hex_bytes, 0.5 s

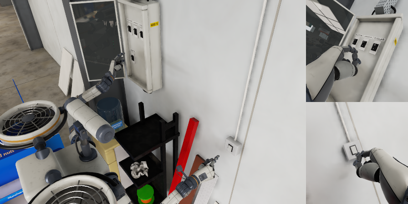R 253 1019 845, 38 27 88, 83 -52 -20, 0, tips 33 78 94, 28 106 124, 5 40 64, -10 38 59, -22 38 55. L -190 632 1296, 85 8 52, 39 57 -72, 0, tips 33 -78 94, 29 -109 121, 6 -40 64, -10 -38 59, -22 -37 55. Camera 2412, -3 58 81, 100 5 0

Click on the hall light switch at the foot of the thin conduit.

73F87C8BD7208AC677FFF800800800800800800800800800800800800800800800800800800800800800FFF800800800800800800800800800800800800800800800
